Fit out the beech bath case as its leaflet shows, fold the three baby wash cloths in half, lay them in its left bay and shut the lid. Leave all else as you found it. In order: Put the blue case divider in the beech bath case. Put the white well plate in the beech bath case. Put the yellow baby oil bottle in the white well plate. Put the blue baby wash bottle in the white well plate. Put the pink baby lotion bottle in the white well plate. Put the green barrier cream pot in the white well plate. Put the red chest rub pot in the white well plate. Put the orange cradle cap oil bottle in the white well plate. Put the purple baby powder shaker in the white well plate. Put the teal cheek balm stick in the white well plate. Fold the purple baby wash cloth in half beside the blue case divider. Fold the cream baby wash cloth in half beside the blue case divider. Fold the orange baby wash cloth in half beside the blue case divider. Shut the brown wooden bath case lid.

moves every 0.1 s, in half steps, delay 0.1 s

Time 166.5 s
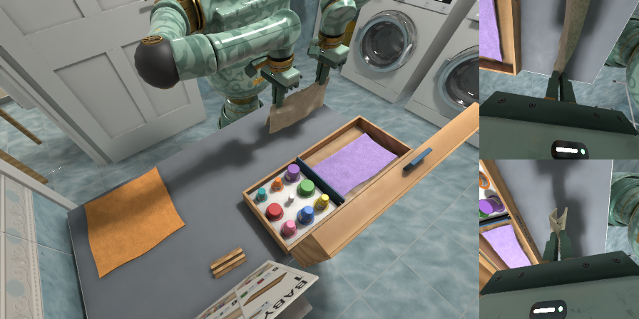C554 R519617385500600500444500583006e455556351 L556616410500600501444500583005e612548454

hold
hold
hold
hold
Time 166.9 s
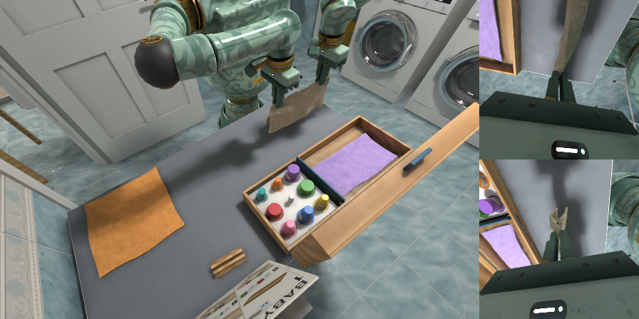C554 R519617385500600500444500583006e455556351 L556616410500600501444500583005e612548454

hold
hold
hold
hold
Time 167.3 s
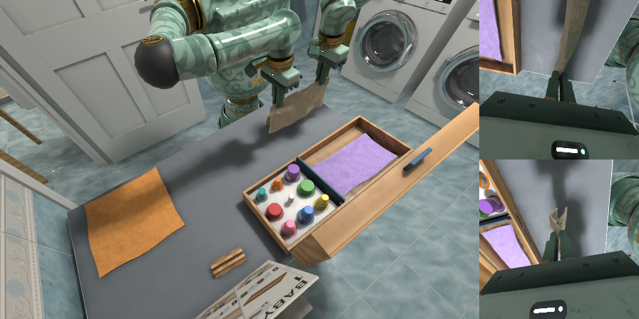C554 R519617385500600500444500583006e455556351 L556616410500600501444500583005e612548454

R511496489498500498500 L511496489498500498500
R523492473496500497500 L525492473493500495500
R539486457491500493500 L539486457489498493500
R548484447487500492500 L550484447487498492500
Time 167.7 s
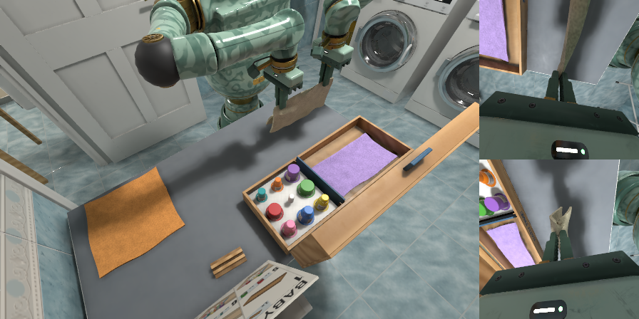C554 R522616382502600498444503583006e456555351 L559615406502600498444503583005e612548454

R553484441487500492500 L553484443487500492500
R554486438487500492500 L555488440489500491500
R554490438489500491500 L554492438489500489500
R552492437489500491500 L554494436487500490500
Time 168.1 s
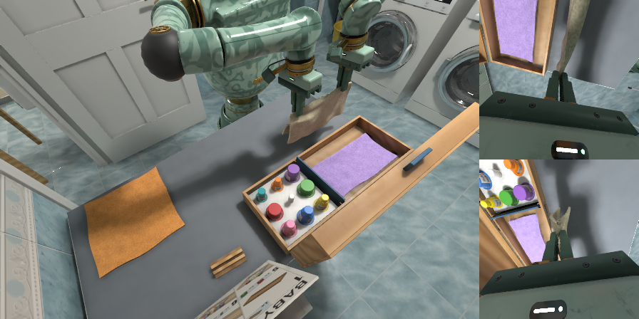C554 R533613369507599489445513582006e460552352 L570612393507599490444513582005e612549455

R552494437487500492500 L552496439487500492500
R552496437487500492500 L552496439489500491500
R552498439489500491500 L552496439489500491500
R550498437489500491500 L552498437489500491500
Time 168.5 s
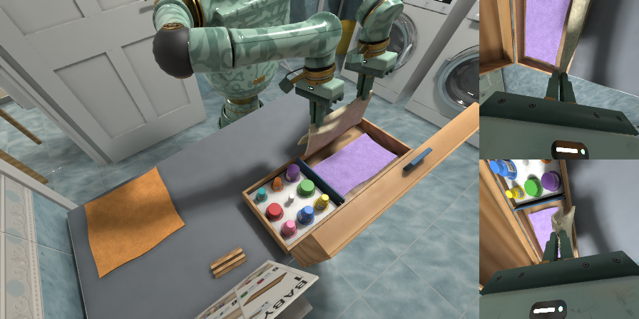C554 R544612356512597481446522581006e465552353 L581612380513598482445522581005e611552453

R550498437489500491500 L552500439489500491500
R550498439489500493500 L550500439489502491500
R547500441489500493500 L549500441489502491500
R543500446491500493500 L543502446489500493500
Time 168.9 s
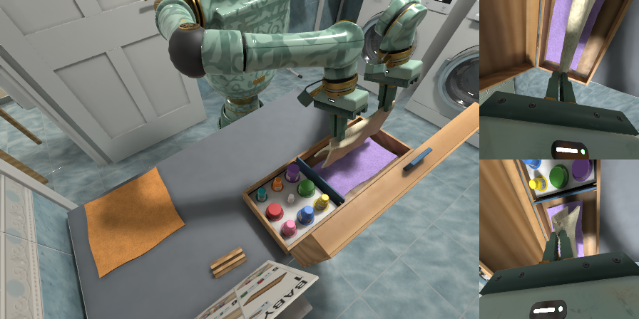C554 R556612341517595474447532579006e474554355 L593612365518595475447531579005e608556447

R534502453493500495500 L534502455
R529504458496500497500 L529504460496500497500
R525506460496500497500 L527506462496500497500
R525508462 L526506464496500497500
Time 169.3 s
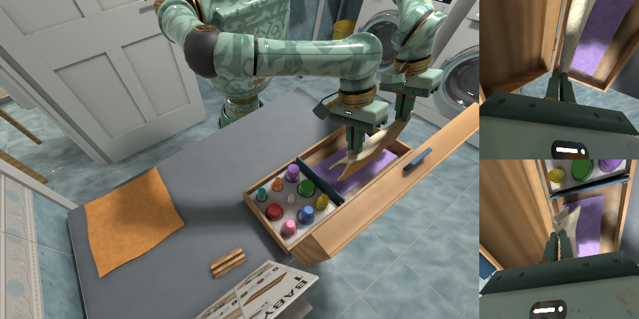C554 R562613332520594471448535578006e480556357 L600613356520594471447535578005e604560443

R522512467496500499500 L524512469
R519518473 L521518473497500496500
R512524482498500498500 L512524482
R505528491 L505528491
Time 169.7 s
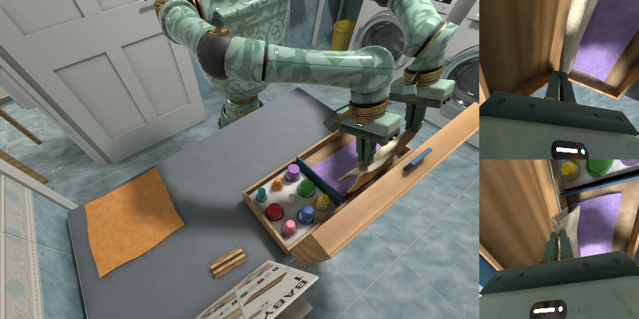C554 R566616326520593470448537577006e484558359 L604616351521593470448537577005e601562439

R500524498 L500524498
R498520500 L498518500
L498510502
hold
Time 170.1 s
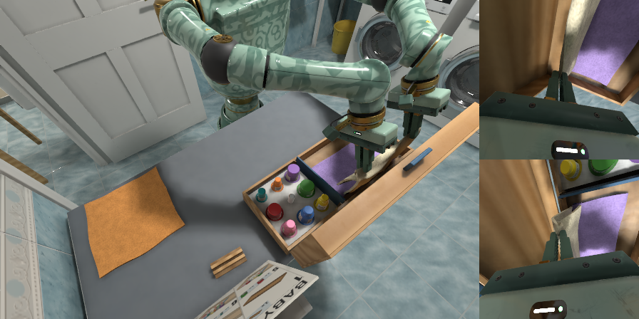C554 R567621325521593469448537577006e485562360 L604620350521593470448537577005e600565438

hold
hold
hold
hold
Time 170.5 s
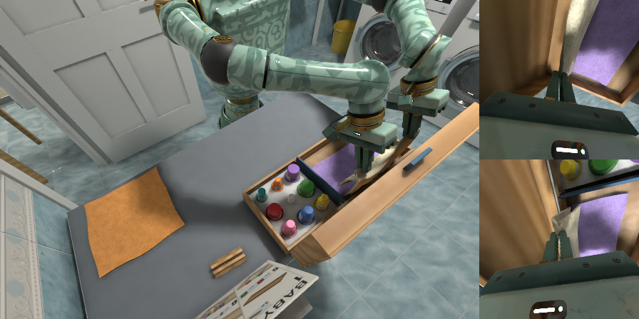C554 R567621325521593469448537577006e485562360 L604621350521593470448537577005e600565439

hold
hold
hold
hold
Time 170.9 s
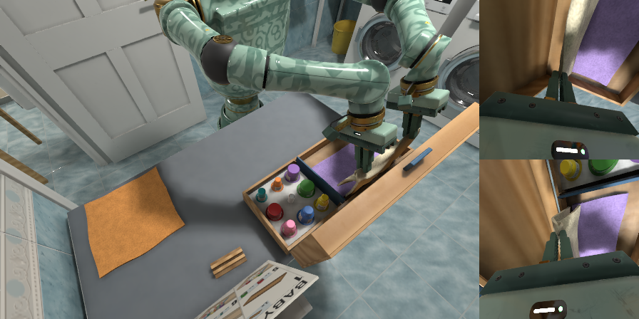C554 R567621325521593469448537577006e485562360 L604621350521593470448537577005e600565439

hold
hold
hold
hold
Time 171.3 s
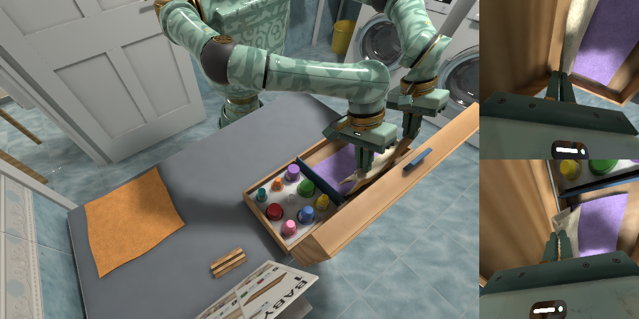C554 R567621325521593469448537577006e485562360 L604621350521593470448537577005e600565439

hold
R499504504 L499504504
R497510506 L497510506
R493518511 L493516511
R490520515 L492520513
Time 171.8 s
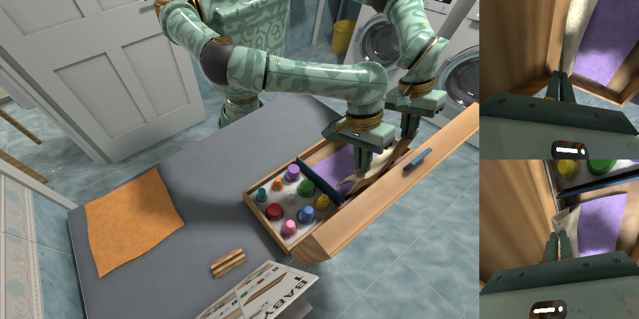C554 R567623326521593469448537577006e485563360 L604622351521593470448537577005e601566439

R488522518 L488522518
R488520518 L488522520
R488520520 L488520520
R488520520 L486520520
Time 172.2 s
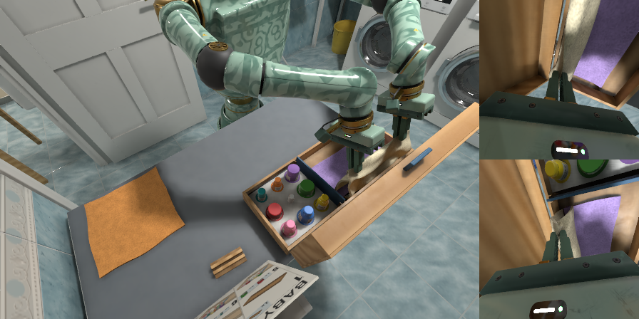C554 R564627330521593469448537577006e482564358 L602627354522593470448537577005e603568441

R486520520 L486518520
R486520520 L486518520
R486518520 L486520520
R486520520 L488520520
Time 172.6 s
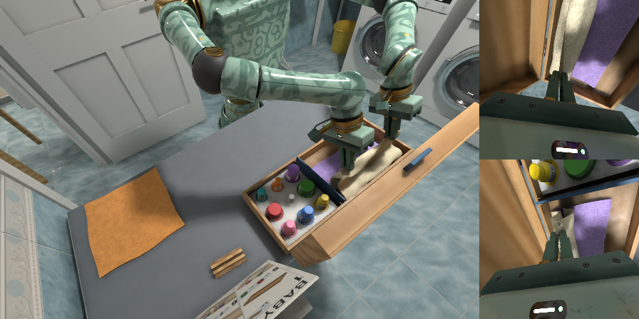C554 R562632334521593469448537577006e480566357 L599631358522593470448537577005e605569444

R486520518e485516494 L488520518
R488520518 L486520520
R488520520 L486520520
R486520520 L488518520
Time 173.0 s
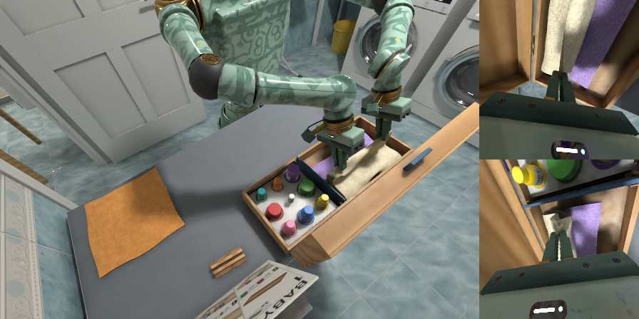C554 R559636337521593469448537577006e477569356 L597636362522593470448537577005e607572446

R486520520 L486520518
R488518518 L486520518
R488520518 L486520520
R486520520 L488520520
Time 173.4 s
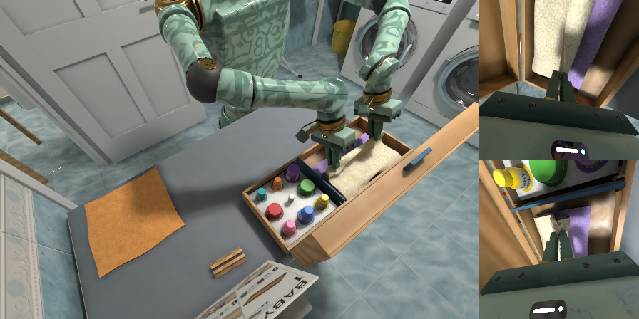C554 R557640341521593469448537577006e475571355 L594640366522593470448537577005e608573448

R486522520 L488520518e505504509
R486520518 L486520518e503504506
R486520516 L486520518e503506506
R488520518 L486520520
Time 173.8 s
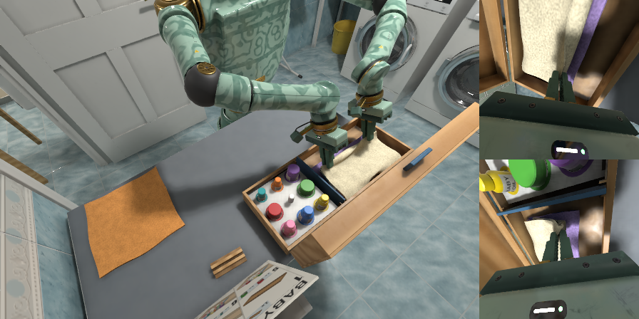C554 R554645345521593469448537577006e474573355 L592644369522593470448537577005e609575449

R490516515 L490516515
R494512513 L493512511
R495506507
hold
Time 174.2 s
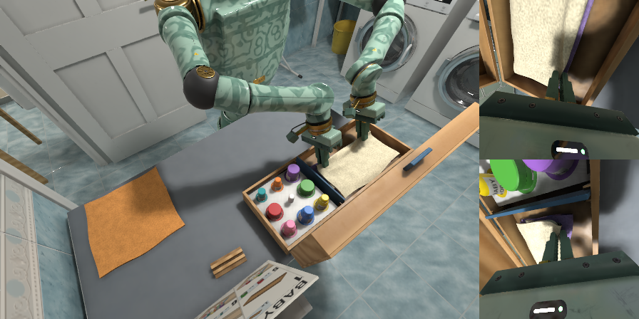C554 R553648348521593469448537577007e472575355 L590648372522593470448537577005e610576451

hold
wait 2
R500500500500500500518 L500500500498500500519
hold
hold
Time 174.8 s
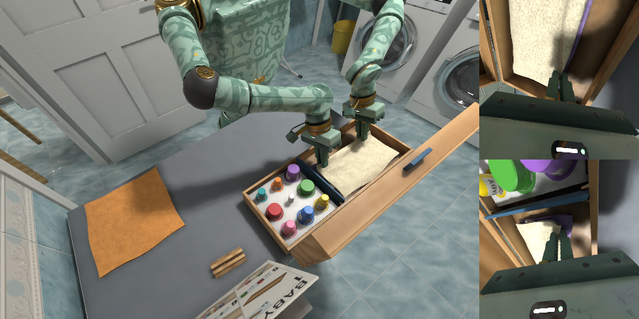C554 R552648348521593469448537577025e472575355 L590648372522593469448538577024e610577451

hold
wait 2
R499490504 L496490503
R497480506 L495480507
R493468509 L495468509
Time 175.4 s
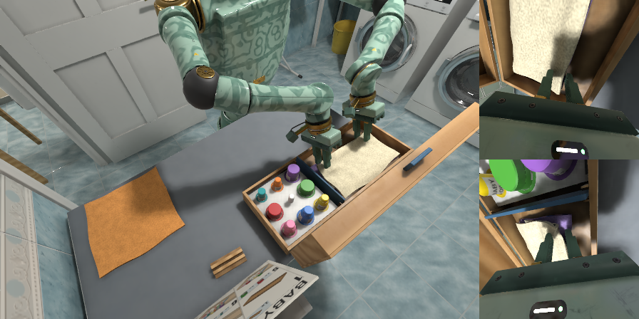C554 R552647348521593469448537577025e472575355 L589647372521593469448538577024e610576451

R491462509500500500503 L493462509500500500503
R491458509 L491460509
R491458509 L491458509500500500504
R489460506500498502500 L485460510502498502500
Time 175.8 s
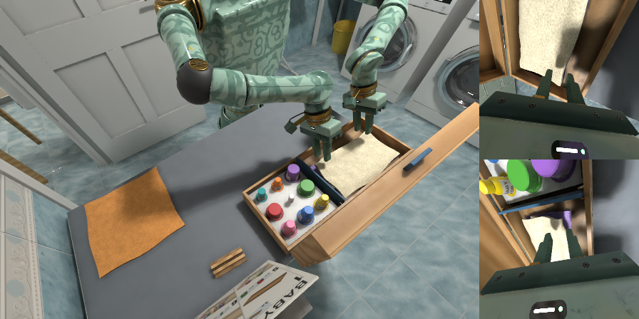C554 R550639350521593469448537577028e470569353 L588638375522593469448538577028e612571453

R484464502503494504507 L475462511503494504506
R479470495507486507500 L461470511507486507500
R477478491509478511506 L449478511509476511506
R472482486510472515500 L441484510512472515500
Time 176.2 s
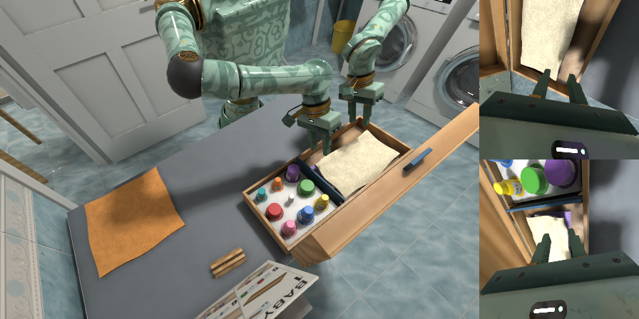C554 R547633350520594473442533574041e467565352 L582632377520594473441533574040e611567451

R470486484512470517506 L437486508512470517506
R469486480512472515500 L435486509512470517500
R469486480512472515505 L433486509512472515506
R467486480512472515500 L433486509510472515500
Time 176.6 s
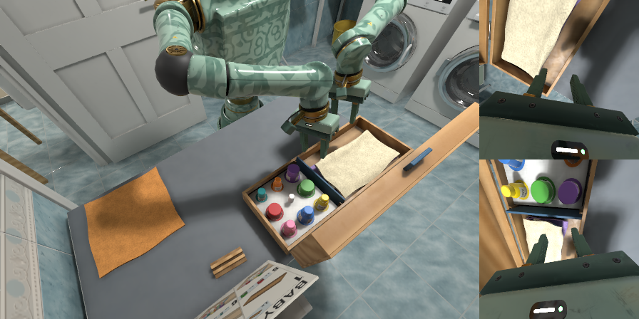C554 R541630346514598485424520562052e463561351 L569629379514598486424520561052e606563444

R467486480510470515506 L433486509510472515506
R467486480510470515500 L433486509512470515500
R469486480510472515503 L437486508512472515500
R474488483510478513500 L446488507510478513500
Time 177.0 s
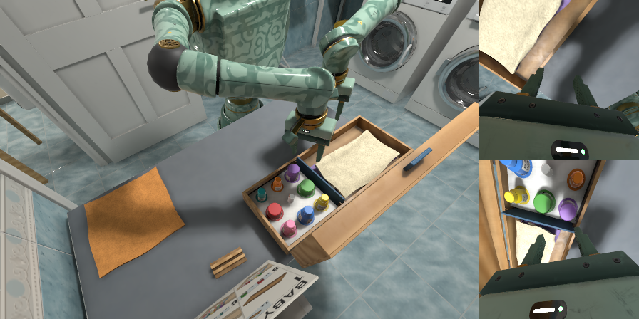C554 R534627342506600495411507546061e460558351 L555627381506600496411507545058e599559437

R481492490507484509500 L462492505505484509500
R489494495503490506500 L480494505503490506500
L492496503500496502503
hold
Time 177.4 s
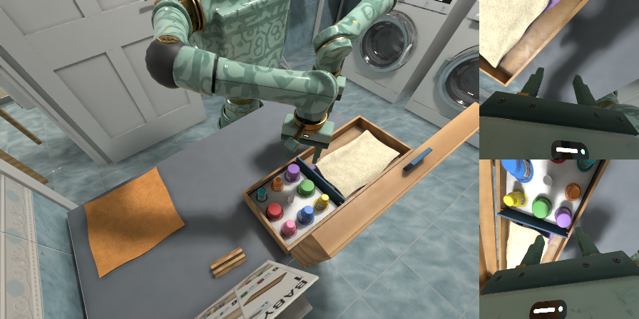C554 R531626340500600500407500536060e460556351 L548625382501600500406501535061e595557435

hold
L500500500
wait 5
B500498497
B501492488
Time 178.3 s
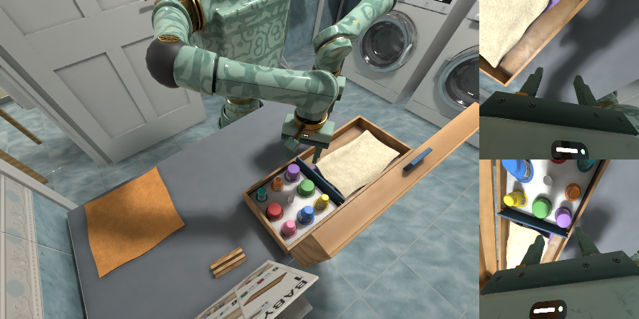C554 R531626339500600500407500537060e460556351 L548625381501600500407501536061e595557434

R498500500 B502483475
B502474461
B502465449
B503458439
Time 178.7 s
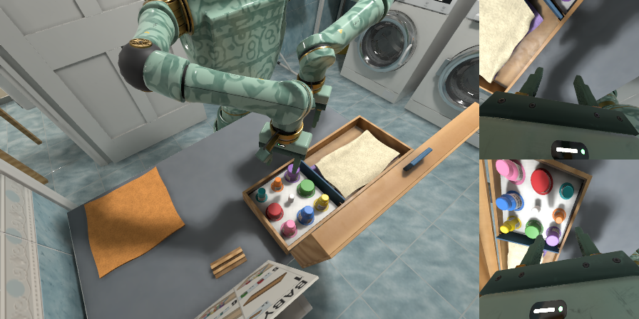C554 R513626331500600500410500544060e447556349 L534625371500600500410500543061e587557423

B503453431
B503450425
B503447422
B503447422
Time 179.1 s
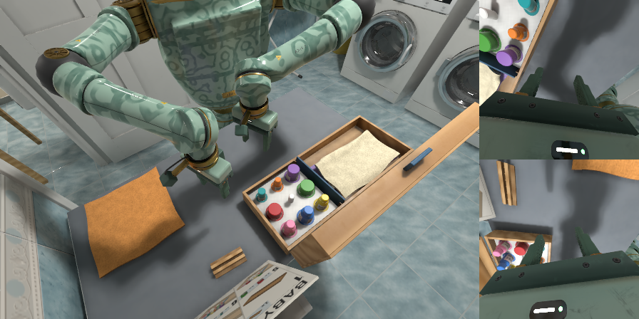C554 R466626317500600500421500561060e407556348 L495625352501600500421500561061e559557394

B502448425
B502452430
R503496504500500500500 B503457437
B503464446
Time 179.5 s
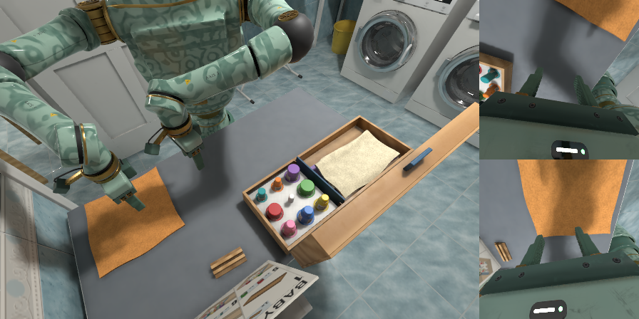C554 R415626313501600500436500577060e364556356 L450625342501600500435501576061e522557368

B502472458
B502480471
B501490486
hold
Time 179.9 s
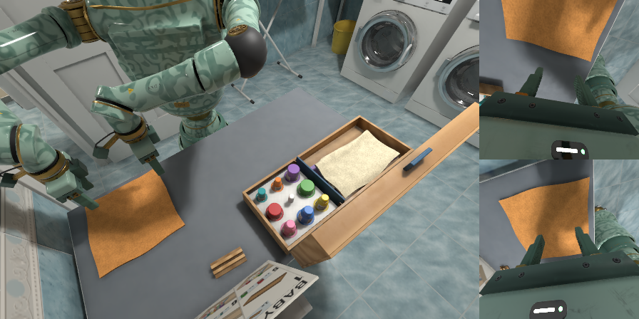C554 R389626316501600500445501583060e339556365 L427625340501600500444501583061e497557357

hold
hold
R496500501
hold
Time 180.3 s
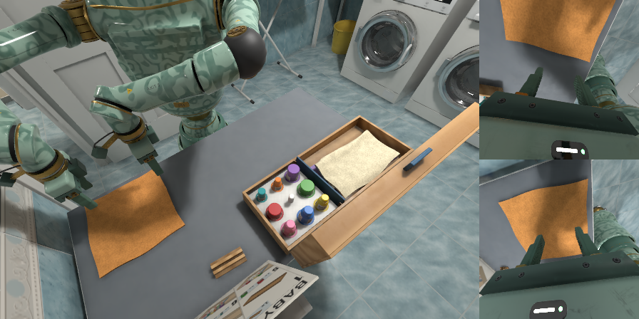C554 R389626316500600500445500583060e338556366 L427625340501600500444501583061e496557356

hold
R497510492 L499510492
R491524479 L494524483
R485540466 L488540469
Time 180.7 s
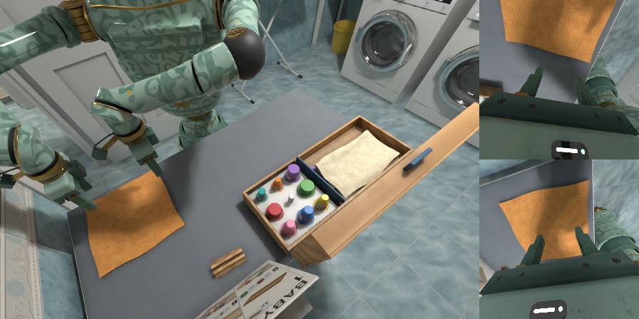C554 R388627314500600500445500583060e338556366 L427627339501600500444501583061e496558356

R482548458 L487550461
R482554454 L487554459
R482556458500498500500 L487556461
R486554468 L490554469
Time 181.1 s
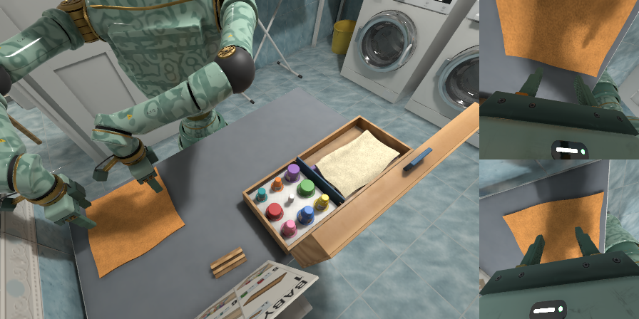C554 R384639304501600501444500583060e345565362 L423639330501600500444500583061e489568356

R489550477 L493550479
R494546487 L496546488
R499542494 L499544494
R500536498 L500538500
